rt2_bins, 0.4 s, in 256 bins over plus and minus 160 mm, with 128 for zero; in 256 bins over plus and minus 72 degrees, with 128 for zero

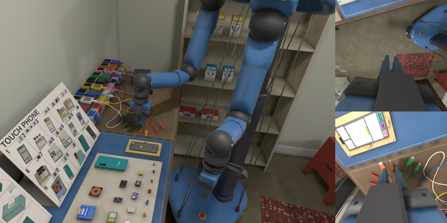R 451 -24 63, 1 0 -100, 87 -49 1, 21. L 324 468 112, 0 0 -100, -72 -70 0, 13. Base. Camera 656 936 792, -28 -78 -55, -96 28 8

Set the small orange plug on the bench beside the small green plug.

0 122 120 97 125 123 130 199 128 128 128 128 128 128 219 128 128 128
